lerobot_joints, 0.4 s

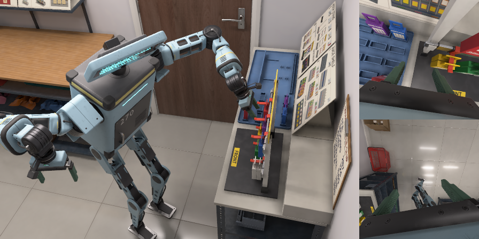R joints 60 128 -20 114 127 -103 62, 220 -508 434, 0 -1 -100, -82 -57 1, 110. L joints 115 66 -110 109 58 -65 73, 537 398 148, 48 17 -86, 34 -94 0, 70. Torso joints 473. Base. Camera 1097 -832 1448, -47 54 -70, 81 58 -10
{"right_j1.pos": 60.5, "right_j2.pos": 128.2, "right_j3.pos": -20.1, "right_j4.pos": 113.8, "right_j5.pos": 127.0, "right_j6.pos": -103.0, "right_j7.pos": 62.2, "right_grip.pos": 100, "left_j1.pos": 114.5, "left_j2.pos": 66.0, "left_j3.pos": -110.0, "left_j4.pos": 109.5, "left_j5.pos": 57.8, "left_j6.pos": -64.6, "left_j7.pos": 73.3, "left_grip.pos": 64, "t1.pos": 472.5, "forward.pos": 0.0, "left.pos": 0.0, "turn_left.pos": 0.0}

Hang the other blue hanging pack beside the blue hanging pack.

{"right_j1.pos": 60.5, "right_j2.pos": 128.3, "right_j3.pos": -20.0, "right_j4.pos": 113.7, "right_j5.pos": 127.1, "right_j6.pos": -103.1, "right_j7.pos": 62.1, "right_grip.pos": 100, "left_j1.pos": 115.1, "left_j2.pos": 68.5, "left_j3.pos": -109.8, "left_j4.pos": 93.7, "left_j5.pos": 66.8, "left_j6.pos": -56.6, "left_j7.pos": 53.9, "left_grip.pos": 64, "t1.pos": 472.1, "forward.pos": 0.0, "left.pos": 0.0, "turn_left.pos": 0.0}
